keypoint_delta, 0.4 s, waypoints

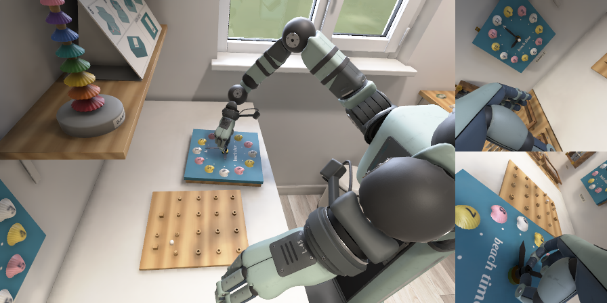R 29 618 698, -2 100 -2, -46 -2 -89, 3, tips 14 27 90, 17 48 92, 6 38 53, -9 37 47. L 65 338 124, 0 100 0, 98 0 19, 81, tips 13 10 103, 18 -89 104, 3 -89 105, -11 -90 102. Base. Camera 672, 4 67 74, 100 -7 0

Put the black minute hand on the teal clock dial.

R500503500498500496502500504t502506497i500493496m500500500r500500500 L500500500500500500500500500 B500500500
